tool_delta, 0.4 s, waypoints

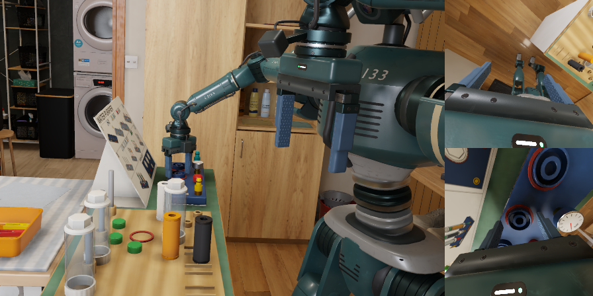R -116 462 1409, 0 100 0, 72 0 70, 71. L 122 140 558, 0 100 0, -43 0 90, 110. Base. Camera 515, 2 25 97, 100 -7 0

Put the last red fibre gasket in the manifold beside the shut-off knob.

R464456459500500500500 L500500501 B500500500
